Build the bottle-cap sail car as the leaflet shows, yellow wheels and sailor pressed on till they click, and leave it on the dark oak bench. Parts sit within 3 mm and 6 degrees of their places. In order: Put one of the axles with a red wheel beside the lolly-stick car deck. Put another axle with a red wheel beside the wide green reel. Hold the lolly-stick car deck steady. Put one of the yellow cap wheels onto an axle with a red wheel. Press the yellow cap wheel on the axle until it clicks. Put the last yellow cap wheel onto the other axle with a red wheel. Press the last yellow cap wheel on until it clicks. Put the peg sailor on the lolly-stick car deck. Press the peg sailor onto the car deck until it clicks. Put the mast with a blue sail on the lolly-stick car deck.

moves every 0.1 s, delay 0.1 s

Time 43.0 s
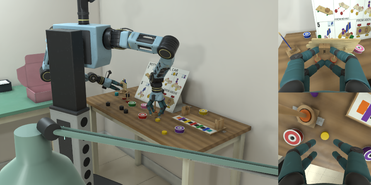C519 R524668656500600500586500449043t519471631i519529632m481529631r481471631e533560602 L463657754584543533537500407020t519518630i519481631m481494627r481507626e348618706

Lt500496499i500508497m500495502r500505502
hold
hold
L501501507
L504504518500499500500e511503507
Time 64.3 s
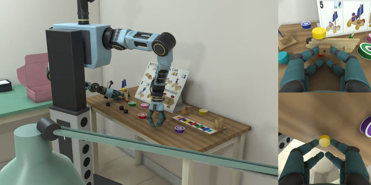C519 R519673624493598480593499464026t518479631i519521631m481509628r481491628e527555591 L464677761584542534537500407022t519518631i519481631m481489628r481512628e356619713

R451496566t500504499i500492498m500503501r500497501
R455495567
R461494564i500493498m500503501r500497501
R467493561t500505499i500492498m500501500r500499500e512524557
R474492557i500491498e507520553
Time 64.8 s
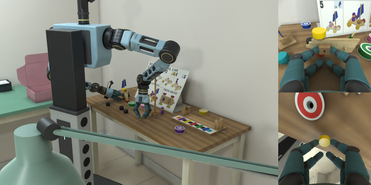C519 R500671652493598480593499464026t518479631i519521631m481511629r481489629e536568612 L464677761584543534537500407022t519518631i519481631m481489628r481512628e356619713

R478491555t500506499m500499500r500501500e504515552
R481490558t500506498e500514553
R482488562i500491497e497511555
R483485569t500505498e493509558
R483483574501503500500t500504499i500492497m500501500r500499500e489507559
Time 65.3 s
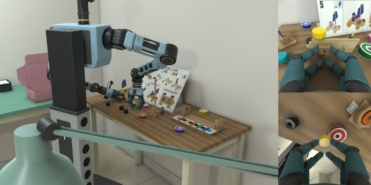C519 R492667677493598480593499464026t518479631i519521632m481510629r481489629e538575635 L464677761584543534537500407022t519518631i519481631m481489628r481512628e356619713

R483481576502510500500i500492498
R483480577502520499500t500506498i500490497m500499499r500501499
R482479576502530499500t500508498i500487496m500496498r500504498
R480479576502537499500t500510497i500484495m500493497r500507497
R478479575502541499500t500511497i500482494m500492497r500508497 Li500509497
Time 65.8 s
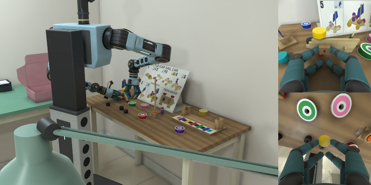C519 R485660710490598483582499443025t518479631i519521631m481509628r481491628e532578658 L464677761584543534537500407022t519518631i519481631m481489628r481512628e356619713

R477480574501542500500t500512496i500480493m500492497r500508497
R477483571501541500500i500480492
R478487566500538501500t500511496i500482493m500495498r500505498
R481496552500532501500t500510497i500484494m500497499r500503499
R486503537500524501500t500509497i500485495m500498499r500502499
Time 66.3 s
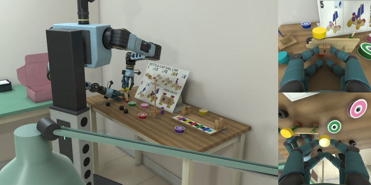C519 R476652741482598490537498407025t518480631i519520631m481506627r481494627e520579677 L464678761584543534537500407022t519519631i519481631m481489628r481512628e356619713

R492506520501515500500t500508498m500499500r500501500
Ri500486496
Rt500507498i500488496m500501500r500499500
Rt500504499i500492498m500504501r500496501
Ri500493498m500505501r500495501
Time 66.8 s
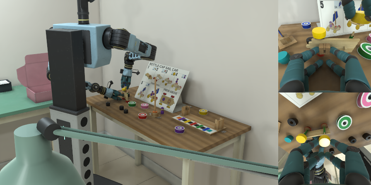C519 R473654748480598494521498402025t518479631i519521631m481507628r481492628e513581683 L464677761584542534537500407022t519519631i519481631m481489628r481512628e356619713

hold
R501505499499500501500t500505499i500491498m500501501r500499501
R503513500497500504500t500506499i500489497m500498500r500502500
R503515500497500505500t500507498m500497499r500503499
R503511499498500504500
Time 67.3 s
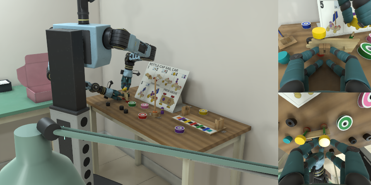C519 R474657748477597492521497402026t518479631i519521632m481510629r481490629e511582683 L464677761584542534537500407022t519519631i519481631m481489628r481512628e356619713

R501506499t500506498i500491497m500500499r500501500
R500506499m500501501r500499501
R500507499t500505499m500502501r500498501
R500508499
R500506499
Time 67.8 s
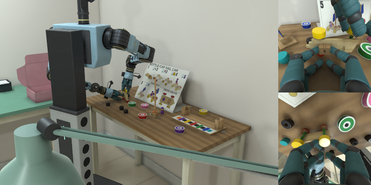C519 R474660748475596491521497402026t518479631i519521631m481510629r481490629e510584683 L464677761584542534537500407022t519519631i519481631m481489628r481512628e356619713

Ri500492498
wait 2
Rt500502499i500496499
Rt500499500i500499500
Rt500498500i500502500m500502500r500498500
Rt500496500i500504500m500505500r500495500
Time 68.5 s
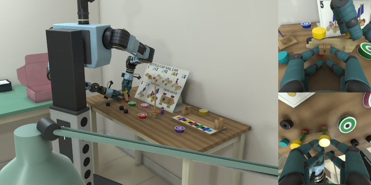C519 R474661748475596491521497402028t518477631i519522632m481511629r481489629e509584683 L464678761584542534537500407022t519519631i519481631m481489628r481512628e356619713

Rt500493500i500507499m500513501r500487501
Rt500495500i500505499m500513501r500487501
Rt500499500m500511501r500490501
Ri500501500m500506501r500494501
R500495499
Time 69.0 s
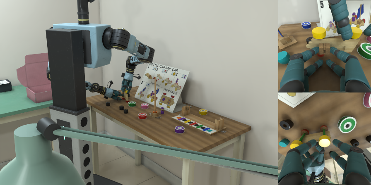C519 R474661748475596491521497402039t518473631i519528631m481525630r481475630e509584683 L464677761584542534537500407022t519519631i519481631m481489628r481512628e356619713

R500487499i500499500m500502501
R499485499501500496500t500505500i500495500m500496500r500504500
R498490498504500490500
R497497498506500483500t500504500i500495500m500496500
R496501498508500480500t500503499i500496499m500496499r500504499
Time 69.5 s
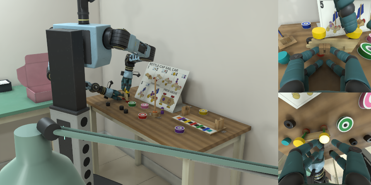C519 R474657748481598493521497402031t518477631i519524631m481523631r481477631e511582683 L464678761584542534537500407022t519519631i519481631m481489628r481512628e356619713

R496502499506500482500t500506499i500491498m500491498r500509498
R497501499504500489500t500502500i500498500m500498500r500502500
Rt500499501i500501501m500502501r500498501
hold
Rt500504501i500497501m500497501r500503501
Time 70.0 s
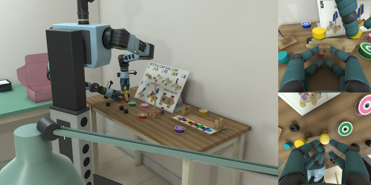C519 R473658748500600500520500402024t518480631i519520631m481520631r481480631e510580685 L464678761584542534537500407022t519519631i519481631m481489628r481512628e356619713

Rt500505500
Rt500506500i500495500m500495500r500505500
Rt500506500i500494500m500494500r500505500
Rt500506500i500494500m500495500r500505500
Rt500506500i500495500m500495500r500505500
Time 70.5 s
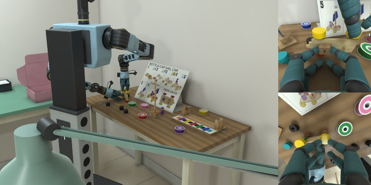C519 R473658748500600500520500402011t518487632i519514631m481514631r481485631e510580685 L464677761584542534537500407022t519519631i519481631m481489628r481512628e356619713

Rt500506500i500494500m500495500r500505500
Rt500506500i500494500m500495500r500505500
Ri500494500m500495500r500505500
Rm500495500r500505500
R500501499t500505498i500494497m500495498r500505498
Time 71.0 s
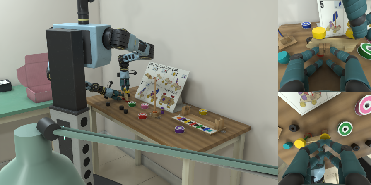C519 R473658748500600500520500402000t518494632i519508632m481507632r481493631e510580685 L464678761584542534537500407022t519519631i519481631m481489628r481512628e356619713

R500503499i500494497
R500507498t500504498r500504498
R500509498t500504498i500493497m500495498r500505498
R500512498t500505497i500491496m500493497r500507497
R501516498t500508496i500486494m500488495r500512495
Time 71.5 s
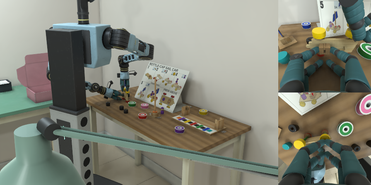C519 R473659748500600500521500402000t518495631i519507631m481506631r481494631e509580685 L464677761584542534537500407022t519519631i519481631m481489628r481512628e356619713

R501519499t500510496i500485494m500487494r500513494
R501521499i500485494 Li501511496m500501500r500499500
R501522499 Lt500494498i501513495m500503499r500497499
R501502502500500500500 L501501502t500493498i501515494m500505498r500495498
R502501502
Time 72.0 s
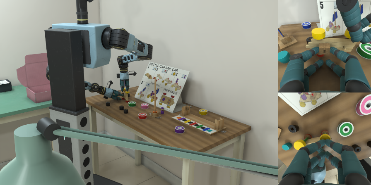C519 R473660748503600501520500402000t518497630i519507630m481506631r481494631e508581686 L464677760584542534537500407021t519519631i519481630m481491628r481509628e357619714

hold
hold
R500502498 L500499498
Lt500494499i501510497m500498501r500502501
R500496497499500502500 Lt500496499i501508498m500496502r500504502
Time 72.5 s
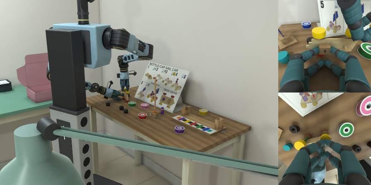C519 R473659749502600501520500402000t518496631i519507631m481506631r481494631e509580686 L464678761584542534537500407021t519519631i519481630m481492627r481508627e356619713

R500487495 Lt500494498i501510497m500498501r500502501
R506478490499500502500t500503497i500491495m500493496r500507496 Lt500495498i501508497m500497501r500503501
R516472485t500491499i500505498m500507499r500493499
R534479476t500481500i500517500m500518500r500482500 Li501509497m500499500
R552491469t500481501i500519501m500519501r500481501 Li501509497
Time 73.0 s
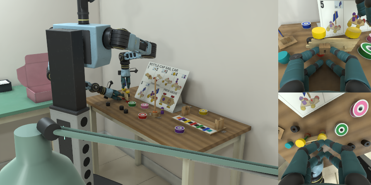C519 R477652745500600500520500402008t518487631i519511630m481511630r481488630e516577682 L464678761584542534537500407022t519519631i519481630m481489628r481511628e356619713

R566500469
R574502472
R576499476
R576496478
R573494473500497500500 L500495499
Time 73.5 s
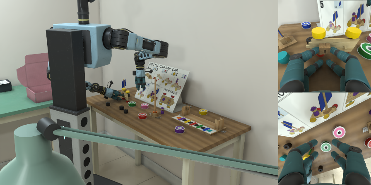C519 R504652734500600500520500402035t518475631i519526631m481525631r481475631e529574668 L464678761584542534537500407022t519519631i519481630m481489628r481512628e356619713

R570495465502494501500 L500489499
R562498452504488501500 L500482499493499504500
R553502442505483502500 L499478499485499508500
R543508433506480502500 L497476499476498514500
R535513430506481502500 L494475499470496519500i501509497m500501500r500499500
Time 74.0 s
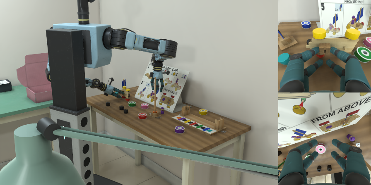C519 R531651716498600505534505406035t518475631i519526631m481525631r481474631e539570645 L464672761581550529538492408022t519519631i519481630m481489628r481512629e356620709

R526520437504486501500 L489477498467494523500t500493498i501511496m500503499r500497499
R519525448502492501500 L485480497466492525500t500492498i501513495m500504498r500495498
R511527464 L482485496467490527500t500491497i501515494m500506497r500494497
R506525479 L481488495468489528500t500490496i501517493m500506497r500494497
R502518490 L481489494470488530500t500488496i501519493m500506497r500494497
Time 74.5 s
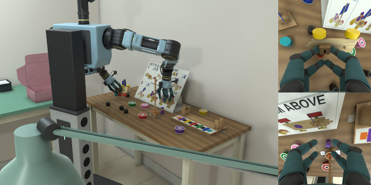C519 R541660694494599509549511413035t518475631i519526631m481525631r481474631e539567623 L459665759556582505554467422021t519519631i519482630m481493626r481507627e363621712

L481490493472487531500i501519493m500505498e529488540
L481492492474487533500i501519493e525481547
L480495493477486535500i501519493e523476551
L482502495479487535500e527473548
L486509497482487534500e532472542
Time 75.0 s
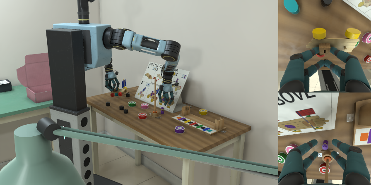C519 R541664692495599509549511413035t518475631i519526631m481525631r481474631e539568622 L450662755516596477581474448020t519518630i519482630m481494626r481507626e374616728

L492515499486489529500e535474532
L495517500490491524500e536479520
L497513501495494515500
hold
L498501500500499502500
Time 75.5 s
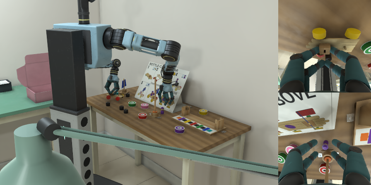C519 R541664692494599509549511413035t518475631i519526631m481525631r481474631e539568622 L447668754485591461593499462020t519518630i519482630m481494626r481507626e388606740

Lt500492498i501514495m500500501r500499500
Lt500496499i501508497m500495502r500505502
Li501508498m500495502
Li501507498
Li501508498
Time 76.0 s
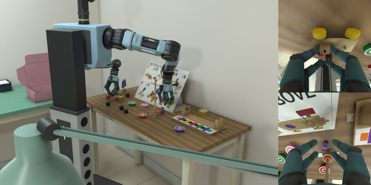C519 R541664692495599509548511413035t518475631i519526631m481525631r481474631e539568622 L447668754485591461593500463022t519519631i519481630m481490628r481510628e389606740

R497499501
L499500500
hold
hold
hold
L498504499500500498500
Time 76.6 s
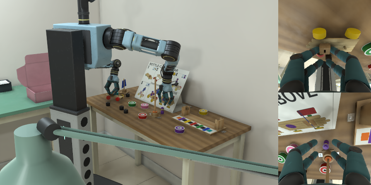C519 R541664692495599509548511413035t518475631i519526631m481525631r481474631e539569622 L447668754485591461593500463022t519519631i519481631m481489628r481511628e389606740

L497509500500500496500i501508497
L497512500
L498511500
L499509499
L499506499t500496499i501506498
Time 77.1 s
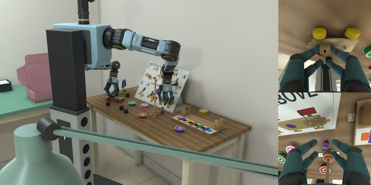C519 R541664692495599509548511413035t518475631i519526631m481525631r481474631e539569622 L447672754488591460593496463022t519519631i519481630m481489628r481511628e388607739

Lt500499500i500502500
Lt500501500i500499500m500499500r500501500
L498500500t500503500i500497500m500497500r500503500
Lt500505500i500495500m500494501r500506501
Lt500508500i500492500m500488502r500511502
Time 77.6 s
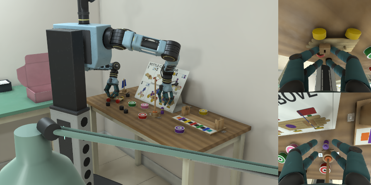C519 R541664692495599509548511413035t518475631i519526631m481525631r481474631e539569622 L447673754488591461593496463026t519522631i519479631m481487628r481513628e388607739

Lt500505500i500491500m500488502r500511502
Lt500502500r500509502
Li500495500m500494501r500506501
Li500498501
hold
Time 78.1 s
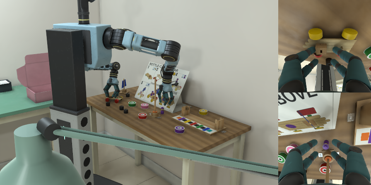C519 R541664692495599509548511413035t518475631i519526631m481525631r481474631e539569622 L447673754488591461593496463041t519527631i519470631m481475631r481525631e388607739

hold
Lr500501500
Li500500501
R499507500 L499493499i500501500
R499520500e500506511 L499479499
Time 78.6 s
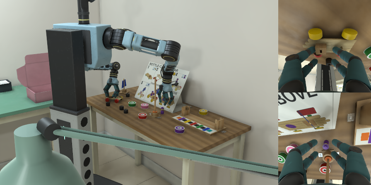C519 R541664692495599509548511413035t518475631i519526631m481525631r481474631e539569622 L447673754488591461593497463040t519527631i519470631m481473631r481527631e388607739

R498529500 L499469500501497500500t500495500i500506500m500505500r500496500
R499530500 L500467502504491502500e490495508
R498526500 L501471505507481506500t500495500i500506500m500505500r500496500e491494510
R499520500 L503473510510471508500t500496500i500506500m500504500r500496500e493490513
R499513499t500513500i500487500m500488500r500512500 L505476514511465510500t500499500i500502499m500501500r500499500e497491511
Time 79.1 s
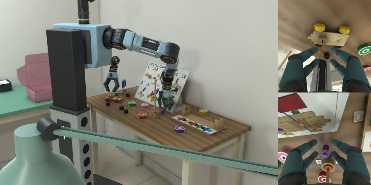C519 R541676693494599509548510413035t518475631i519526631m481525631r481474631e538573628 L448661756490593466598503480027t519521631i519477631m481479631r481522631e384605742

L507478518512461509500t500494498i500509497m500508498r500492498e500489512
Rt500512500i500487500m500488500r500513500 L508482521512460509500t500499500i500502500m500502500r500498500e503489511
Rt500505498i500493498m500493498r500507498 L509484523512459507500t500496499i500507499m500506499r500494499
Rt500508497i500488495m500487495r500513495 L509486525512459506500t500502501i500498501m500499501r500502501
Rt500501500i500499500m500496499r500504499 L510488525511459505500t500501501i500498501m500498501r500501501
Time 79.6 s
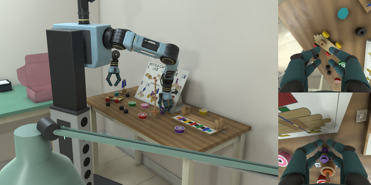C519 R541677693494599509548510413004t518490630i519510630m481514631r481486631e538574629 L452653765495597478591513538018t519517630i519484630m481484630r481517630e384601746

Rm500496500 L510489525511459504500
Rm500495500r500504500 L510489525511458503500e508491506
Rr500505499 L510489525511458502500
Rm500494499r500506499 L510489525511458500500
Rm500494498r500507498 L510490525510458499500e507491506
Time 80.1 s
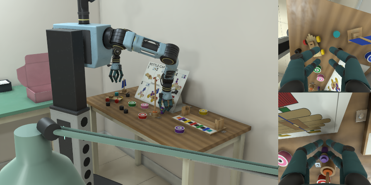C519 R541677693495599509548510413005t518490631i519511631m481514632r481485632e538574629 L457649776499600492552507585022t519519631i519481631m481481631r481519631e387598748

Rm500493498 L510489525509458497500e507491506
Rr500508498 L510489525509458497500
Rm500492497r500509497 L510489525508458495500e508492504
L510489525508458494500e508492504
Rr500510497 L510490525508458493500e508493503
